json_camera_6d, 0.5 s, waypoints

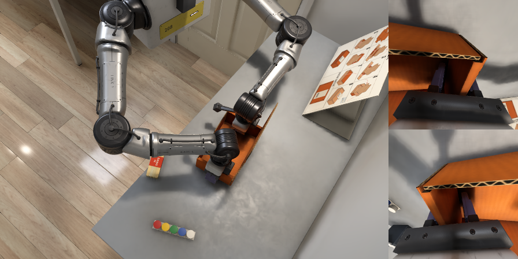R 67 149 1071, -16 61 78, 49 -64 60, 34. L 177 -16 1165, 4 31 95, 51 -82 25, 34. Base. Camera 1893, 6 -47 -88
{"right": {"position": [0.067, 0.149, 1.071], "rotation": [-0.859, -0.474, 0.195, 0.487, -0.636, 0.599], "gripper": 0.034}, "left": {"position": [0.177, -0.016, 1.165], "rotation": [-0.862, -0.470, 0.191, 0.506, -0.825, 0.253], "gripper": 0.034}, "base": [0.000, 0.000, 0.000]}

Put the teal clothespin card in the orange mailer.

{"right": {"position": [0.065, 0.101, 0.995], "rotation": [-0.899, -0.411, 0.150, 0.412, -0.682, 0.604], "gripper": 0.034}, "left": {"position": [0.179, -0.060, 1.092], "rotation": [-0.814, -0.536, 0.222, 0.579, -0.779, 0.241], "gripper": 0.034}, "base": [0.000, 0.000, 0.000]}
